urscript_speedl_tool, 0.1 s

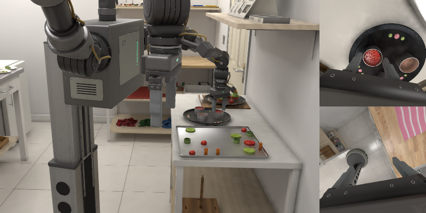R 12 219 657, 0 100 0, -25 0 -97, 110. L 342 588 1805, 0 100 0, -86 0 -51, 60. Base. Camera 1521, 0 30 95, 100 -2 0

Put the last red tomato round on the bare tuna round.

speedl(in_tool([0.000, 0.000, 0.000, 0.00, 0.00, 0.00]), a=5) # right
rq_move(0) # right
speedl(in_tool([0.010, 0.003, -0.049, 0.00, 0.00, 0.00]), a=5) # left
rq_move(115) # left
set_base([0.000, 0.000, 0.00])
